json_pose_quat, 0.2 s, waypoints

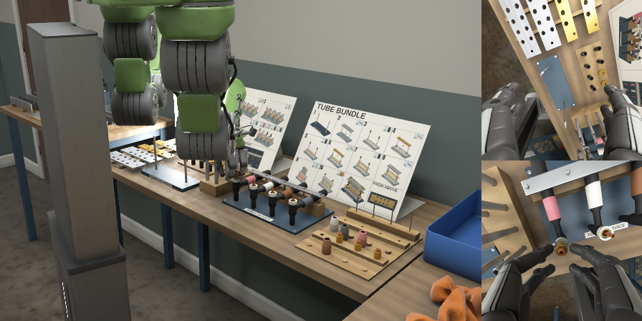R 372 248 956, 0 0 -100, 4 -100 0, 23, tips 18 -20 147, 18 20 147, -18 19 147, -18 -19 147. L 301 588 1069, 0 0 -100, 100 -9 0, 126, tips 18 74 147, 18 -74 147, -18 -74 147, -18 74 147. Base. Camera -263 -995 1529, 44 82 -35, 88 -48 0
{"right": {"position": [0.372, 0.248, 0.956], "rotation": [0.001, -1.000, -0.018, -0.001], "gripper": 0.023, "thumb": [0.018, -0.020, 0.147], "index": [0.018, 0.020, 0.147], "middle": [-0.018, 0.019, 0.147], "ring": [-0.018, -0.019, 0.147]}, "left": {"position": [0.301, 0.588, 1.069], "rotation": [0.001, -0.738, -0.675, 0.000], "gripper": 0.126, "thumb": [0.018, 0.074, 0.147], "index": [0.018, -0.074, 0.147], "middle": [-0.018, -0.074, 0.147], "ring": [-0.018, 0.074, 0.147]}, "base": [0.000, 0.000, 0.000]}

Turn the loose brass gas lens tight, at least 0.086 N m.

{"right": {"position": [0.380, 0.233, 0.956], "rotation": [0.001, -0.870, -0.492, 0.000], "gripper": 0.024}, "left": {"position": [0.302, 0.588, 1.068], "rotation": [-0.001, -0.743, -0.670, 0.002]}}
